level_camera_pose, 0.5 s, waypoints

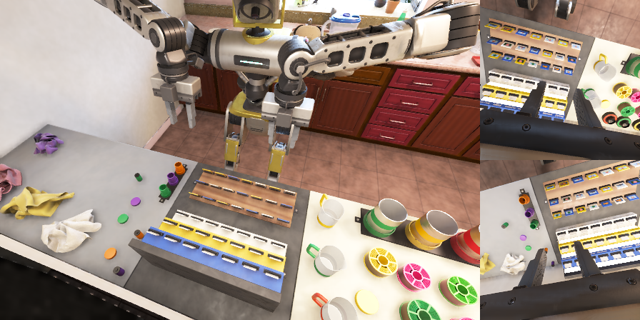R -170 381 468, -5 99 -14, 95 0 -32, 46. L 98 408 411, -2 100 -6, 95 0 -32, 46. Base. Camera 714, -2 76 65, 100 3 0
R458595367495599486595500468046 L524602353498600494595500468046 B500500500

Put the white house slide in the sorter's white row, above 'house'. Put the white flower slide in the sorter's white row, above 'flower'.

R465642364485588455595500468046 L516645361494598482595500468046
